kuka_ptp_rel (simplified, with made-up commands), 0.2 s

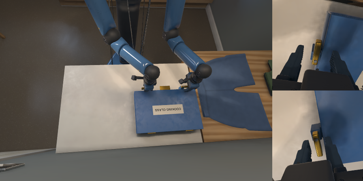R joints -39 23 80 0 -103 -51, 460 95 106, 0 0 -100, 100 1 0, 30. L joints 22 9 99 0 -108 69, 459 364 107, 0 0 -100, 100 0 0, 54. Torso joints 733. Base. Camera 751 -47 947, -31 9 -95, 6 100 7

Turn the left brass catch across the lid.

R: PTP_REL {A1 0.06, A2 -0.20, A3 -0.55, A4 0.01, A5 0.77, A6 -0.06}
L: PTP_REL {A1 -0.25, A2 -0.05, A3 -0.63, A4 -0.49, A5 0.44, A6 0.09}
L: GRIP(47.9)
